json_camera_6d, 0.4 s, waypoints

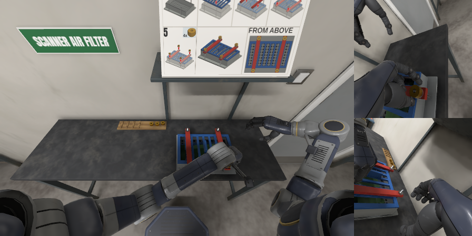R 376 74 604, -31 45 84, -76 -65 7, 65, tips 15 7 124, 21 86 126, 4 87 125, -12 87 122, -28 89 109. L 241 216 586, 0 66 75, -82 43 -37, 6, tips -2 -33 125, 32 -62 125, 7 -44 69, -10 -41 63, -22 -41 57. Base. Head 0 49. Camera 685, 0 -66 -75
{"right": {"position": [0.376, 0.074, 0.604], "rotation": [-0.574, 0.613, -0.544, -0.758, -0.648, 0.070], "gripper": 0.065, "thumb": [0.015, 0.007, 0.124], "index": [0.021, 0.086, 0.126], "middle": [0.004, 0.087, 0.125], "ring": [-0.012, 0.087, 0.122], "little": [-0.028, 0.089, 0.109]}, "left": {"position": [0.241, 0.216, 0.586], "rotation": [0.569, 0.621, -0.539, -0.823, 0.428, -0.374], "gripper": 0.006, "thumb": [-0.002, -0.033, 0.125], "index": [0.032, -0.062, 0.125], "middle": [0.007, -0.044, 0.069], "ring": [-0.010, -0.041, 0.063], "little": [-0.022, -0.041, 0.057]}, "base": [0.000, 0.000, 0.000], "head": [0.001, 0.850]}

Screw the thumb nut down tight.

{"right": {"position": [0.376, 0.074, 0.604], "rotation": [-0.574, 0.613, -0.544, -0.758, -0.648, 0.070], "gripper": 0.064, "thumb": [0.015, 0.006, 0.124], "index": [0.021, 0.086, 0.126], "middle": [0.004, 0.087, 0.125], "ring": [-0.013, 0.087, 0.122], "little": [-0.028, 0.089, 0.109]}, "left": {"position": [0.241, 0.216, 0.586], "rotation": [0.568, 0.622, -0.539, -0.823, 0.428, -0.374], "gripper": 0.016, "thumb": [0.017, -0.027, 0.124], "index": [0.015, -0.068, 0.124], "middle": [0.007, -0.045, 0.069], "ring": [-0.010, -0.041, 0.062], "little": [-0.022, -0.041, 0.057]}, "base": [0.000, 0.000, 0.000], "head": [0.000, 0.849]}
